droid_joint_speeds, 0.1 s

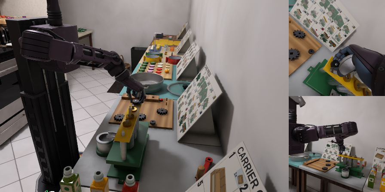R joints 107 41 -118 111 60 -50 67, 529 -90 1011, 0 0 -100, 95 30 0, 20, tips 13 22 104, 20 53 105, 5 56 106, -8 36 47, -18 35 43. Torso joints 704. Base. Camera 863 -798 1408, -35 83 -43, 92 39 2

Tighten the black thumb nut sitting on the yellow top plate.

[0.01, 0.00, 0.01, 0.01, 0.01, -0.01, 0.00, 0.71, -0.003, -0.039, 0.006, 0.000, 0.032, 0.006, 0.002, 0.032, 0.006, 0.000, 0.000, 0.000, 0.000, 0.000, 0.000, 0.000, 0.000, 0.000, 0.00]
